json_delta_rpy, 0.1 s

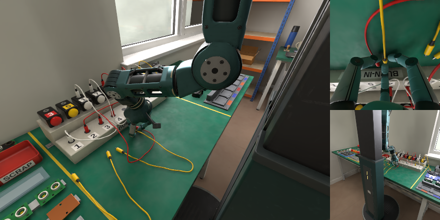R 317 8 21, 28 -1 -96, 52 84 14, 19, tips 0 -18 152, 15 9 152, -16 9 152. Base. Camera -44 304 442, 48 -66 -58, -80 -59 2

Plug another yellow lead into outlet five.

{"arm": {"position": {"x": 1.8, "y": -0.4, "z": 0.1}, "grip": 0.09, "thumb": {"thumb_x": 0.0, "thumb_y": 2.0, "thumb_z": 0.0}, "index": {"index_x": -2.0, "index_y": -1.0, "index_z": 0.0}, "middle": {"middle_x": -2.3, "middle_y": 1.7, "middle_z": 0.6}}}
